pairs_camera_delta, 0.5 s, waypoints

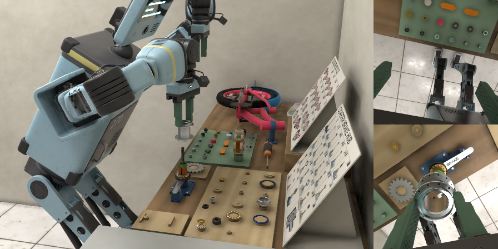R -8 -13 1301, 1 95 32, -56 27 -78, 45. L 52 -260 1644, 1 95 32, -25 31 -92, 110. Base. Camera 627, -1 -95 -32

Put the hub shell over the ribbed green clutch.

R: position x=-4 y=+61 z=+19 rotation rx=-0.1 ry=-0.1 rz=-0.2 grip=-10 | L: position x=-1 y=+0 z=+0 rotation rx=+0.1 ry=+0.0 rz=-0.1 | base forward=+0 left=+0 turn_left=+0.0
